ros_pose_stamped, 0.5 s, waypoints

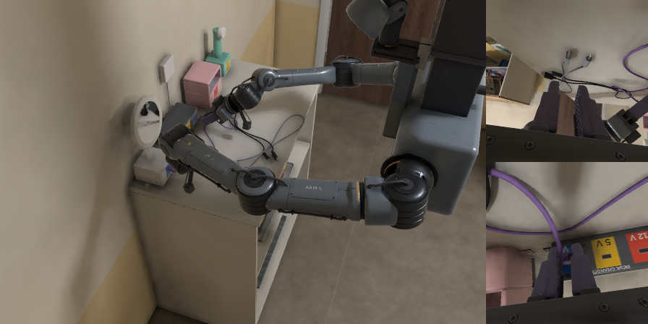R 723 -191 46, 73 0 -69, 0 100 0, 16. L 574 36 97, -31 -68 -66, 91 -41 0, 22. Base. Camera 103 1122 1345, 24 -65 -73, -94 -34 -1
right_pose: {position: {x: 0.7226, y: -0.1910, z: 0.0456}, orientation: {x: 0.002, y: 0.918, z: 0.000, w: 0.396}}
right_gripper: {position: 0.0157}
left_pose: {position: {x: 0.5737, y: 0.0362, z: 0.0970}, orientation: {x: 0.766, y: 0.496, z: -0.344, w: 0.222}}
left_gripper: {position: 0.0222}
base: {forward: 0.0000, left: 0.0000, turn_left: 0.000}

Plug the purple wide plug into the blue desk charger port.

right_pose: {position: {x: 0.7269, y: -0.1901, z: 0.0447}, orientation: {x: 0.002, y: 0.918, z: 0.000, w: 0.396}}
right_gripper: {position: 0.0001}
left_pose: {position: {x: 0.5736, y: 0.0363, z: 0.0963}, orientation: {x: 0.767, y: 0.494, z: -0.344, w: 0.222}}
base: {forward: -0.0002, left: -0.0003, turn_left: 0.000}
